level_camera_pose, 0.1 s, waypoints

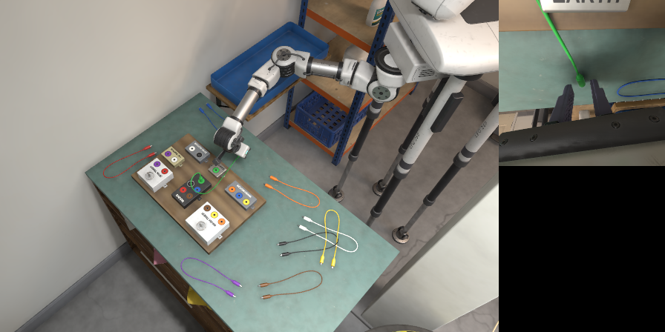R -7 1354 937, 23 89 38, -85 0 52, 28. Base. Camera 1385, 2 84 54, 100 -2 0
R498839484523589538415500552028 B500500500

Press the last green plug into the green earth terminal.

R498839484526587542415500552028
